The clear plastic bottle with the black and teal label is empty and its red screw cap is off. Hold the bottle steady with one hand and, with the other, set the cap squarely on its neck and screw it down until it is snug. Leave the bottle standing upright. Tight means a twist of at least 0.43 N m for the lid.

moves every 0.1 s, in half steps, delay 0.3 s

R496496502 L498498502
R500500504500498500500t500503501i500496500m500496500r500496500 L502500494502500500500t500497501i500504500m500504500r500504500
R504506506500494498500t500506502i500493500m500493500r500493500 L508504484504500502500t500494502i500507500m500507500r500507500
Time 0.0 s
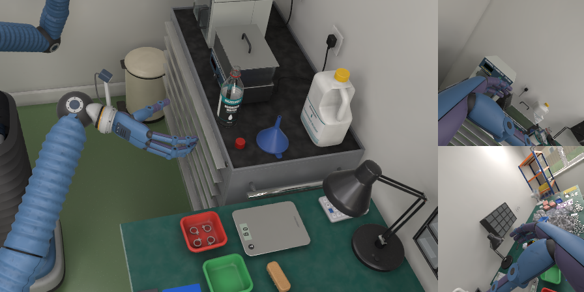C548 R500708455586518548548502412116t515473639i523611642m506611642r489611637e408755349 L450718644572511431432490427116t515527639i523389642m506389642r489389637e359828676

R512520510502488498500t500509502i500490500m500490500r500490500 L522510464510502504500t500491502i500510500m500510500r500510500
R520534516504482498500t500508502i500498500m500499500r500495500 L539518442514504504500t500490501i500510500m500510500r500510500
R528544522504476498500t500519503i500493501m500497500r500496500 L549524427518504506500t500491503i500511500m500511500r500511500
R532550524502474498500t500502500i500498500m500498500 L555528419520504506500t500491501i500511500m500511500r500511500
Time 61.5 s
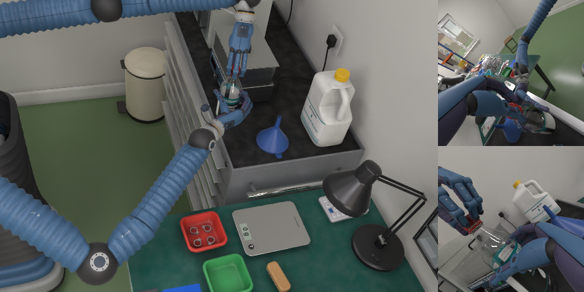C548 R543781562496500600600500504071t514496645i523582643m505583642r489584638e451804411 L541753564499600500509500600042t516482646i522429642m505420642r486427638e434737612

Lm500503500
Lm500503500
Lm500503500
Lm500503500
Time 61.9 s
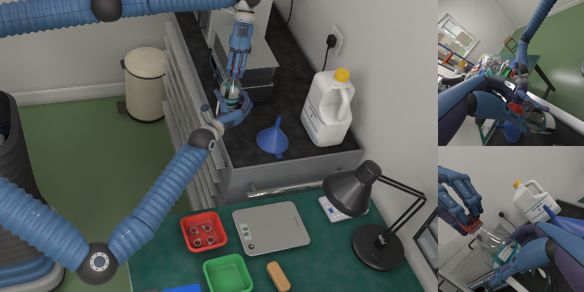C548 R543781562496500600600500504071t514496645i523582643m505583642r489584638e451804411 L541753564499600500509500600059t515495644i523424643m506418642r489423638e434736612

L496496500m500503500
Rt501519503i498485498m500494499r501495499 L498494500
Rt500506502i499495500m500498500r500498500 L498486498
Rt500499501i501500500m500501500r500501500 L496474498
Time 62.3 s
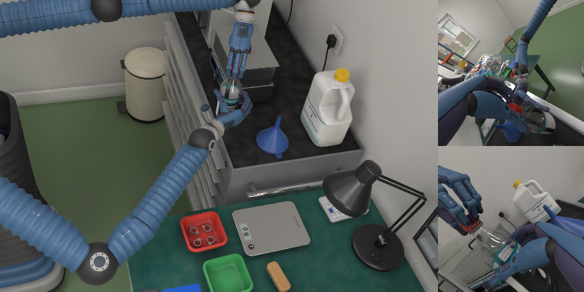C548 R543781562496500600600500504071t514496645i523582643m505583642r489584638e451804411 L541753564499600500509500600056t515494644i523424643m506422642r489423638e434736612

Ri501501500 L492460498500498498500
Rt500498497m500501500r500502500 L488450502498496494500e498478498
Rt500498498i500502500m500501500 L476446506496490490500e487490544
Rt500499498i500503500m500503500r500503500 L462448508496482486500
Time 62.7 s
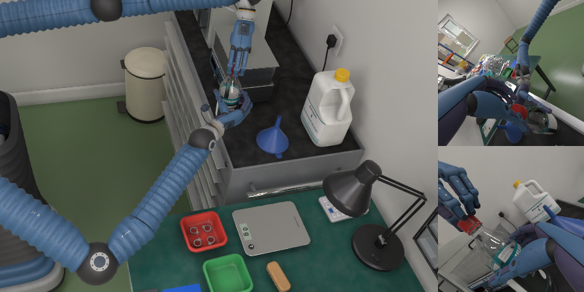C548 R543781562496500600600500504072t514496646i523582643m505583643r489585638e451804411 L541749563499600500509500600055t515494644i523424643m506424642r489423638e434734610

Rt500494499i499508499m500508499r500508500 L450454509494476480500
R496496502t501487498i499515499m500516499r500514499 L442456509492474476500
Rt501485496i499515498r500513499 L438456507490472476500
Rt501493499i500507500m500506500r500506499 L438458505490472476500
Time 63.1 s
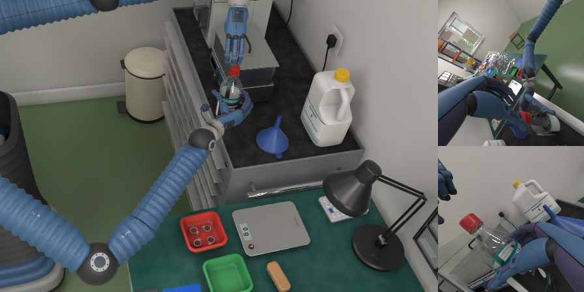C548 R543781562496500600600500504082t514490642i524587643m505587643r489588638e451804411 L538740564506600499502501600055t515494644i523424643m506424642r489423638e430733622

R498496494t500501500i501500500 L442460505490474478500
R498496484i500498500r500499500 L446462507490476480500e457508569
R498496468t500503501 L458472505494482484500
R499496456 L470480504496490488500
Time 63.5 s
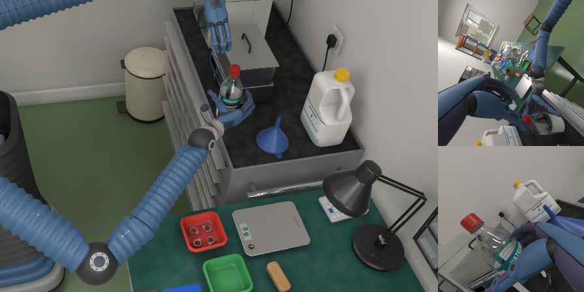C548 R542781562496500600600500504110t515476640i523602642m506601642r489602637e451804411 L525730565527596498480508598055t515494644i523424643m506424642r489423638e421737645

R501498448t500502500 L486490500
R501494442t500502500 L496494502498498498500
R501488434
R499486428
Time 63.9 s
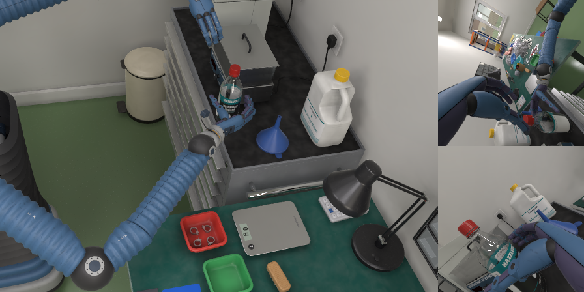C548 R543781555496500600600500504104t515481642i523600642m506601642r489601637e449801405 L518725565537593498470515594055t515494644i523424643m506424642r489423638e413738657

R499482428 L494496502
R497482434
R497484452
R496490472 L498496504
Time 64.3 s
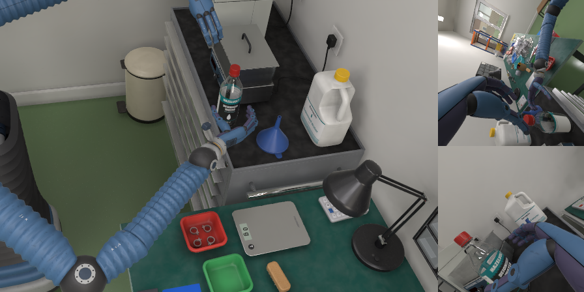C548 R544779540496500600600500504103t515483641i523600642m506601642r489601637e446790393 L519725565538593497469515594055t515494644i523424643m506424642r489423638e412738658

R496494490
hold
hold
L496496500
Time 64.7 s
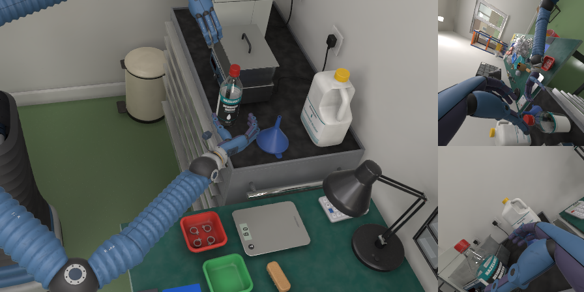C548 R544777530496500600600500504103t515483641i523600642m506601642r489601637e444776384 L518725566538593497469515594055t515494644i523424643m506424642r489423638e412738658

R496496504
hold
L496496504
hold
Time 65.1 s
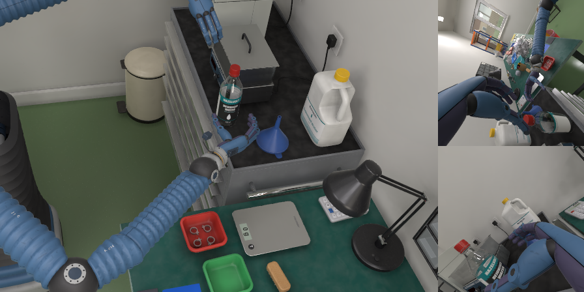C548 R544777530496500600600500504103t515483641i523600642m506601642r489601637e444775383 L518725565538593497469515594055t515494644i523424643m506424642r489423638e412738658

hold
L498496502
hold
hold
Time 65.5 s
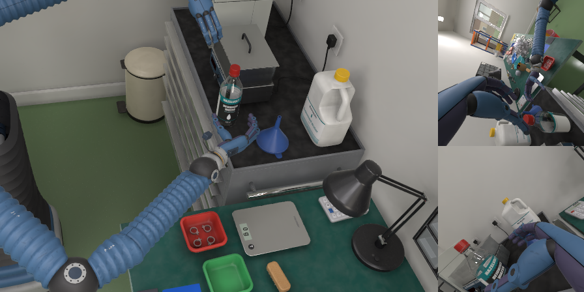C548 R544777530496500600600500504103t515483641i523600642m506601642r489601637e444775383 L518725566538593497469515594055t515494644i523424643m506424642r489423638e412738658

L496496502
hold
hold
hold
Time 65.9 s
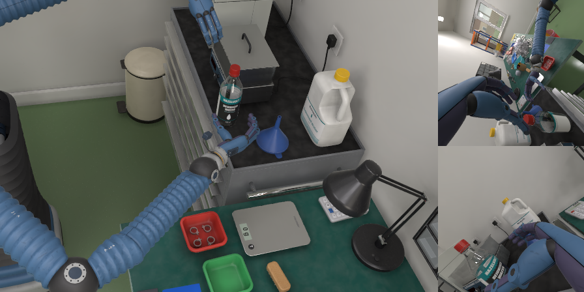C548 R544777530496500600600500504103t515483641i523600642m506601642r489601637e444775383 L518725566538593497469515594055t515494644i523424643m506424642r489423638e412738658

hold
hold
hold
hold
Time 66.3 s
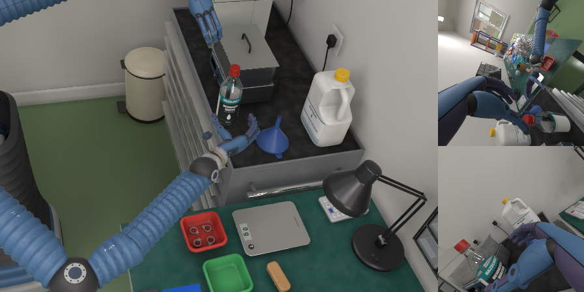C548 R544777530496500600600500504103t515483641i523600642m506601642r489601637e444775383 L518725566538593497469515594055t515494644i523424643m506424642r489423638e412738658

done
